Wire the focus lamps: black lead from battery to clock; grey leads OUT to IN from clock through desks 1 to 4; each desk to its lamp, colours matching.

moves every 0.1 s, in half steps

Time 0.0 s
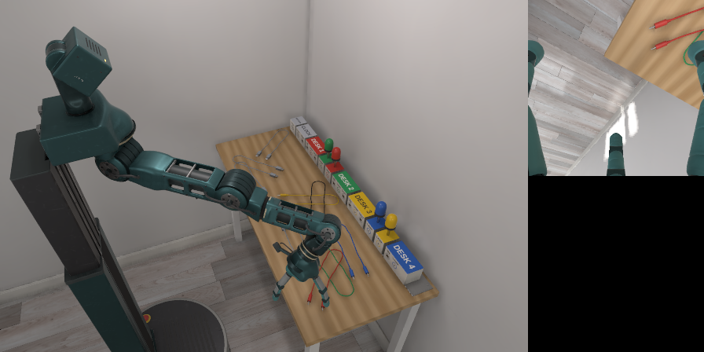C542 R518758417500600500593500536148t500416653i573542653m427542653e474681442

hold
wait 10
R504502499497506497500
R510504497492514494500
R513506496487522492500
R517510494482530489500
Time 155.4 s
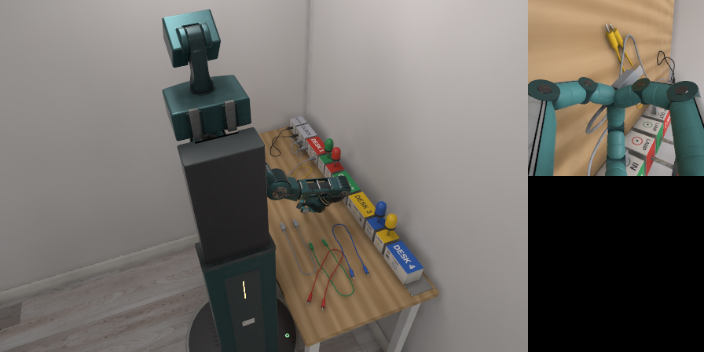C542 R529800552454552572535436569000t500491637i505503635m491505638e501739507

hold
hold
hold
hold
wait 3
B503500496
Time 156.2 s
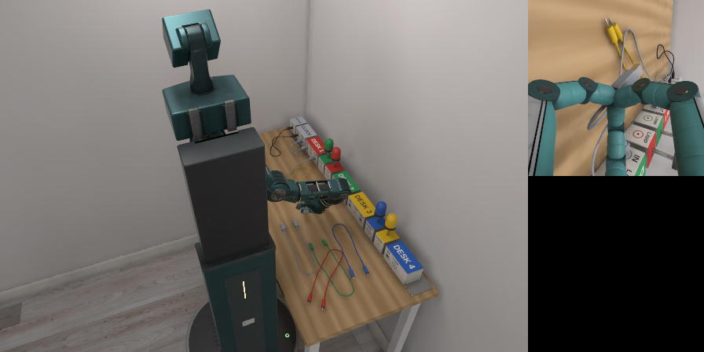C542 R529800552456552573536436568000t500491637i505503635m491505638e500740507

B513500483
B525499464
R499500504 B535498450
B537498447
B532499457
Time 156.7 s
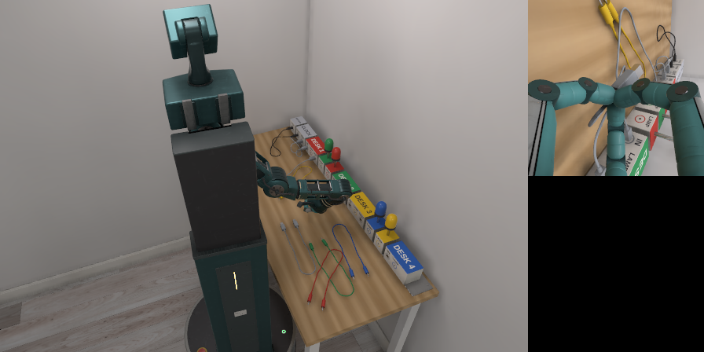C542 R535800554465552578545436562000t500491637i505503635m491505638e500739513

B519499474
hold
hold
hold
R498500501
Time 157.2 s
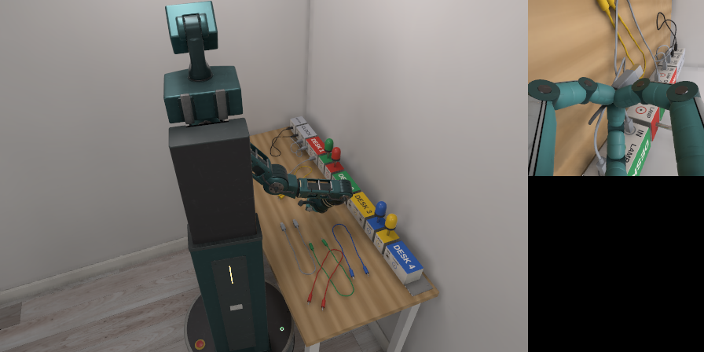C542 R537800555469552580548436560000t500491637i505503635m491505638e500739516

hold
hold
hold
hold
hold
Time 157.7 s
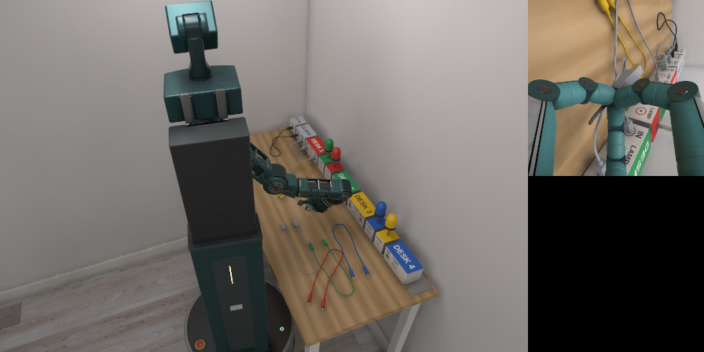C542 R537800555469552580547436560000t500491637i505503635m491505638e500740516

hold
hold
R508500493502510499500
R515498482502522499500
R523498474502536499500
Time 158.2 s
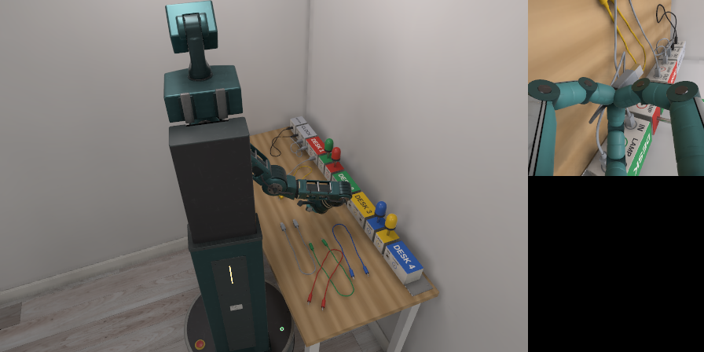C542 R539800554475551582552435556000t500490637i505503635m491505638e499741514

R526496470502548499500
R529496472501556502500
R527496474497560505500
R524498477494560508500
R520498479491560511500
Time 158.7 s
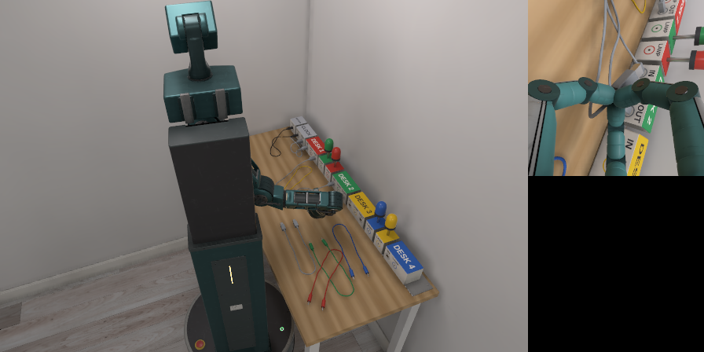C542 R547799547515553583574438526000t500491637i505503635m491505638e486748509

R518500484490558514500
R517504486490558516500
R515508489492558515500
R516512491492558513500
R517518494492558513500
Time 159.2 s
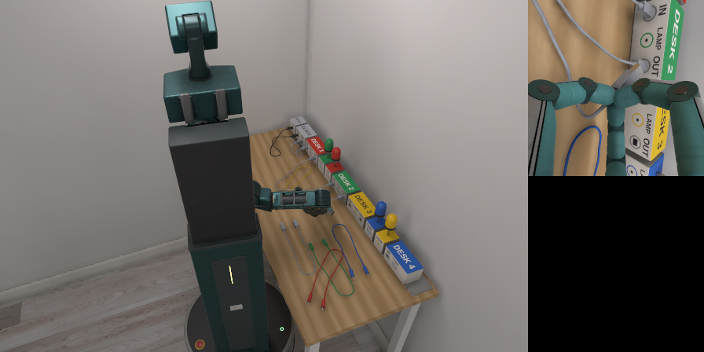C542 R552801543546564562585449488000t500491637i505503635m491505638e475753510

R518522496492558513500
R518524496493558511500
R518524496494558506500
R516522499493554504500
R515518499495546504500
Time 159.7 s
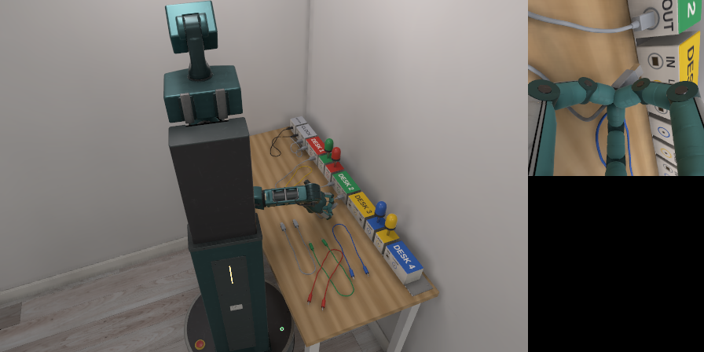C542 R558807541564571528573454450000t500491637i505503635m491505638e467755513

R511514501497536503500
R508510499496526501500
R504504499498514501500
R500502500
hold
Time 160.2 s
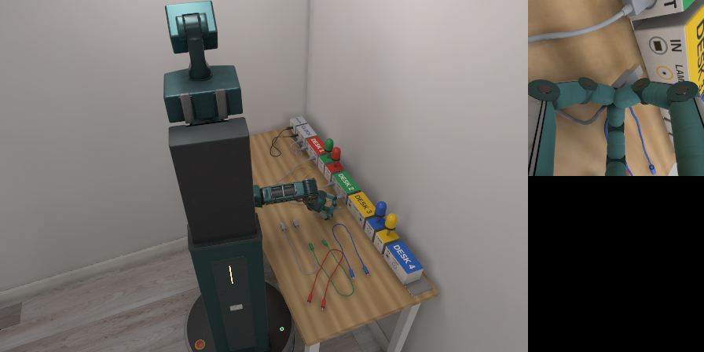C542 R559810541567573513562454437000t500491637i505503635m491505638e466755514

hold
hold
hold
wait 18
R512500505503502501500
R524500509504504501500
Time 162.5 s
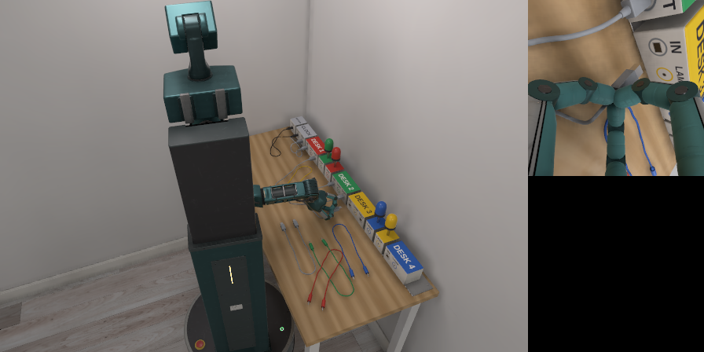C542 R561810541567573513562454436000t500490637i505503635m491505638e467755514

R533500512506504500500
R534502514
R531500511
R524500509
R517498507
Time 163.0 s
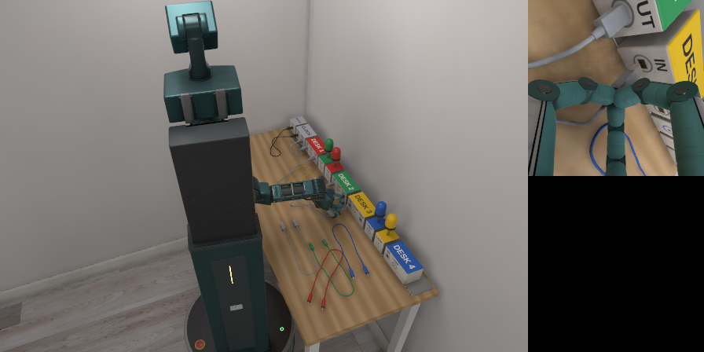C542 R569810544567573514561456434000t500490637i505503635m491505638e475752516

R514498506
R512500505
R512500505
Rt500518485i482489482m523487477
Rt500520483i480488479m525486474
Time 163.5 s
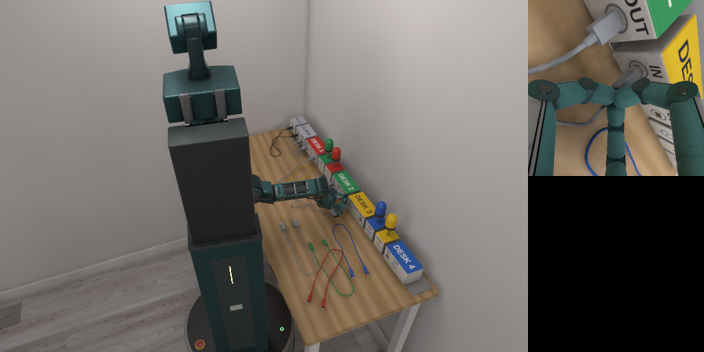C542 R570810545567573514562456434000t500491637i505503635m491505637e478751516

Rt500522481i478487475m527485470
Rt500523479i477487473m527484468
hold
R514496504
R521494506
R526492508
R528490510
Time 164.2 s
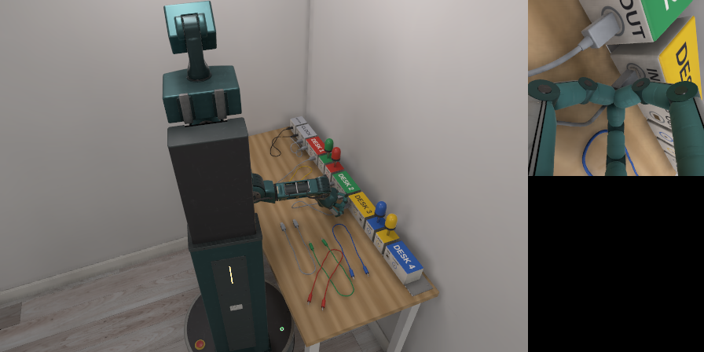C542 R571810545566574514562457435000t500491637i505503634m491505637e480751517

R533488512
R533490512
R531488511i477487474
R531488511503500495500
R524492509
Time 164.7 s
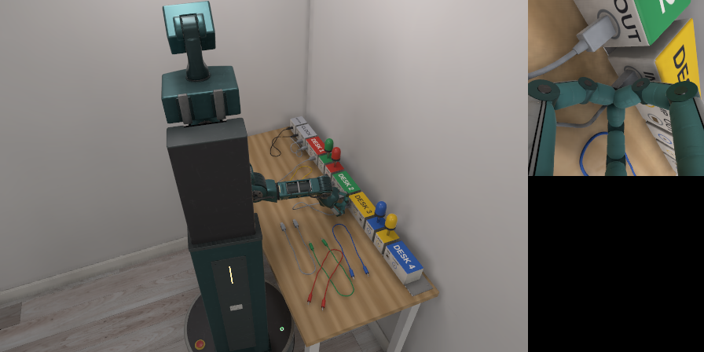C542 R572810546566574514562457434000t500490637i505503634m491505637e482750517

R516494505
R507498502
R502500499
R500500500
hold
R500500500
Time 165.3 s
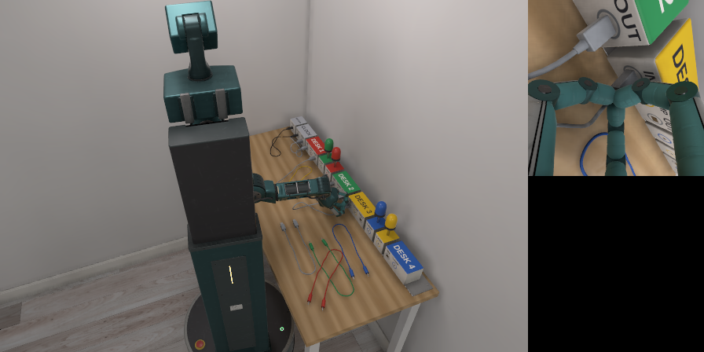C542 R572810546567573515561456434000t500491637i505503635m491505637e480751517

Rt500520483i480488479m525486474
Rt500518485i482489482m523487477
Rt500513489i487493487m517490483
Rt500503495i498499496m506497493
Rt500496499i507504501m497502498
Rt500494500i508505502m496503499
Ri507504503m495503500
Rm497502501
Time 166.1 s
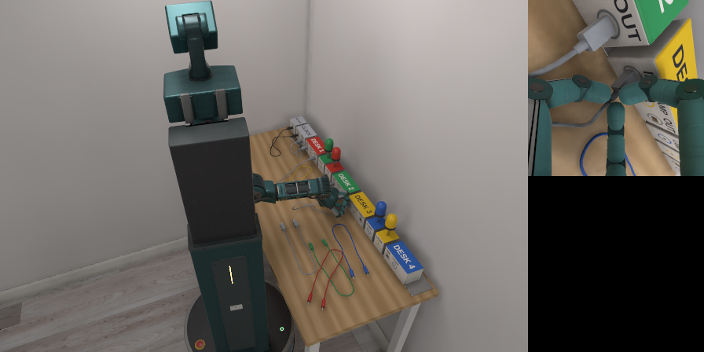C542 R572810546567572515561456434012t500485637i512507636m487507636e480751517

Ri503502502
Rt500498499i503502500m498501500
R500496500t500495500i505503500m496502500
R497488499
R493478498m497502500
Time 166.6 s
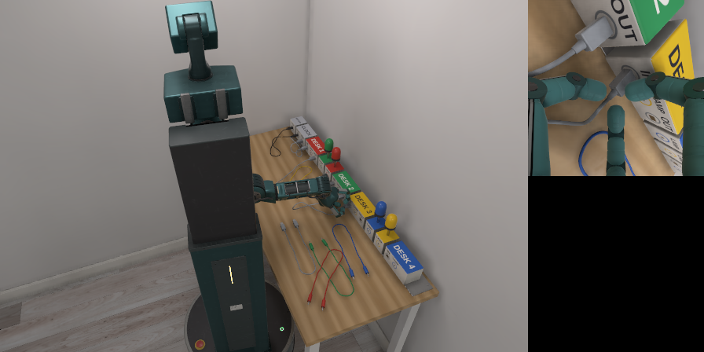C542 R572808546567573515561456434022t500480637i517510636m484509636e479751517

R490472495500498500500t500499500
R486476496496486501500
R484484497492472501500
R482484495489460499500
R475482495487450500500
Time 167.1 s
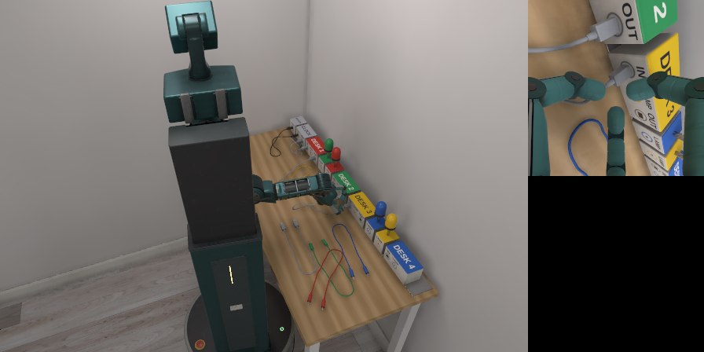C542 R568803545563574525574453452024t500480637i518510636m482510636e478751516

R469482495485442501500
R467484494482440497500
R463488495484440495500
R461492498485442492500
R460496500486442488500
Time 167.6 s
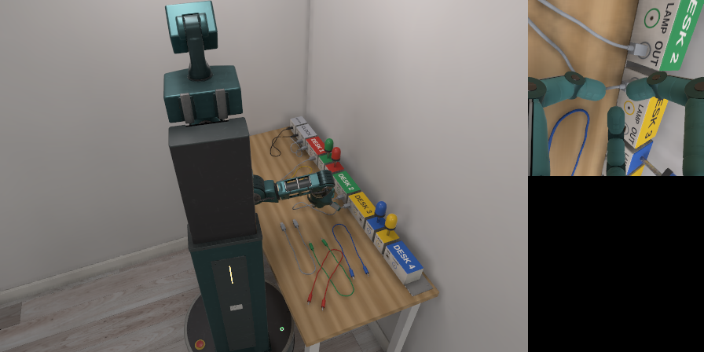C542 R558799544548576544584446503024t500480637i518510636m482510636e480751515

R458498501485442486500
R454502502487444485500
R453506503487444485500
R455510504490448489500
R457512503491456492500
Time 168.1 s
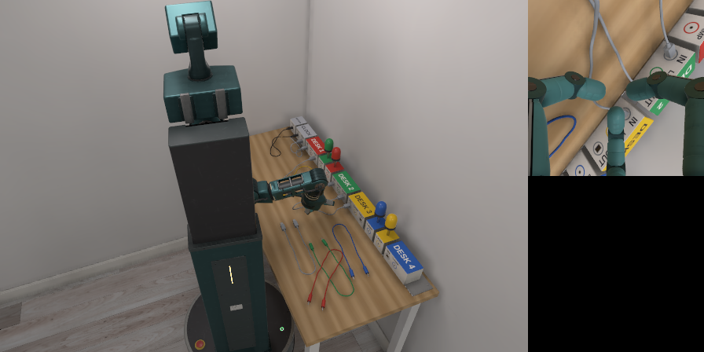C542 R546801545532577556564439546024t500480637i518510636m482510636e474753515

R463512503492466494500
R472510503495474497500
R486506502497486499500
hold
hold
R500500500
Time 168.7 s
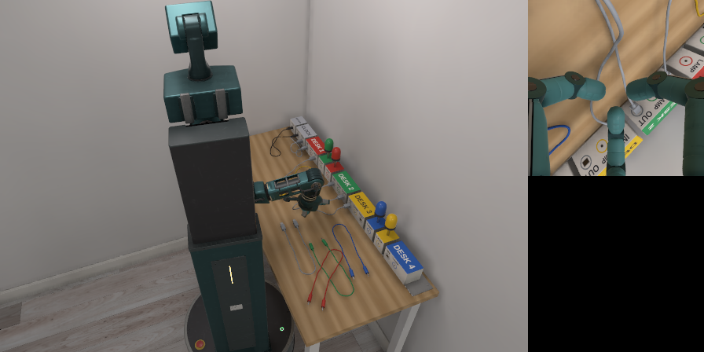C542 R541803546525578557555440558024t500480637i518510636m482510636e471754515

R500498500
R500492500e500492500
R500478500e500478500
R500464500e500464500
R500452500e500458500
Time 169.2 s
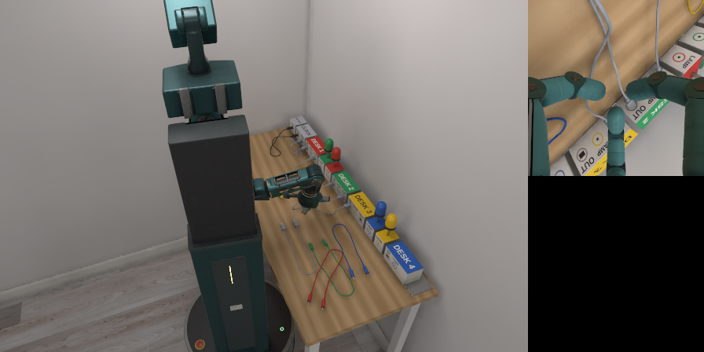C542 R541797546525578557555440558024t500480637i518510636m482510636e471750515

R500446500e502456499
R500450500e502456499
R500454500e500456500
R500458500e500456500
R500456500e500456500
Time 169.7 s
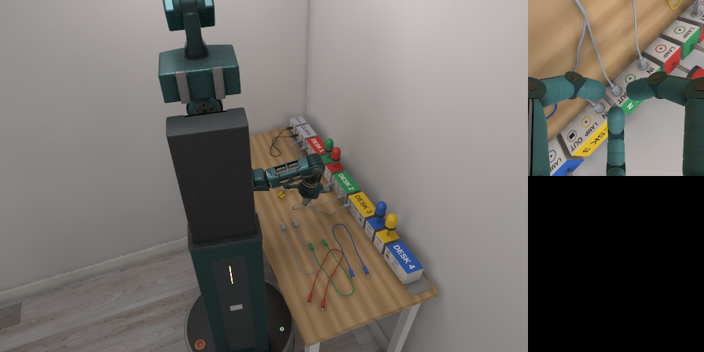C542 R541784545525578557555440558024t500480637i518510636m482510636e471738515

R500456500e500456500
R500458500e500456500
R500458500e500456500
R500460500e500456500
R500470500e498458501
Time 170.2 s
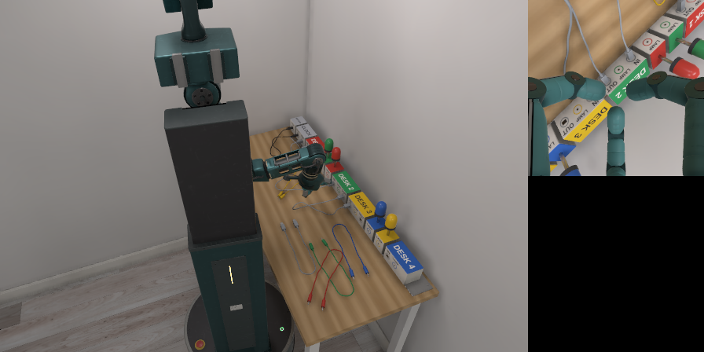C542 R541773546525578557555440558024t500480637i518510636m482510636e471727515

hold
hold
hold
hold
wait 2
B501500495
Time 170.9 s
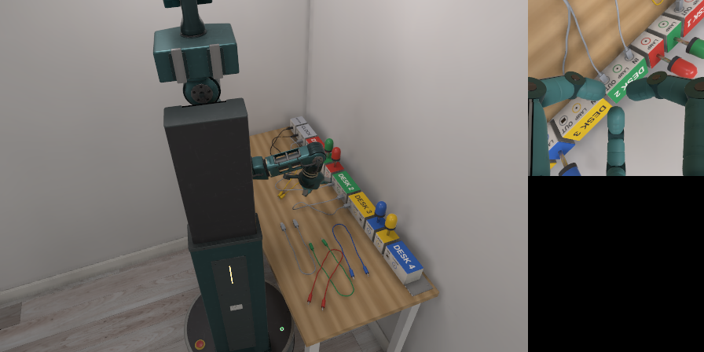C542 R541773545525578557555440558024t500480637i518510636m482510636e471724515

B503500486
B505500474
R500500500 B507500464
B509500455
B511499446
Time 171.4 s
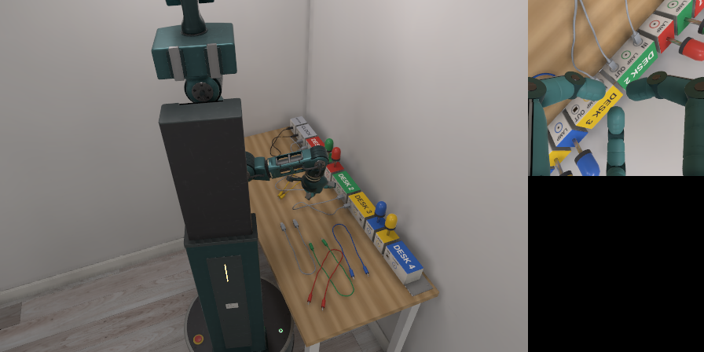C542 R546773538531578554561440551024t500480637i518510636m482510636e473724516

B513499439
B514499432
R500500500 B515499428
B515499422
B516499420
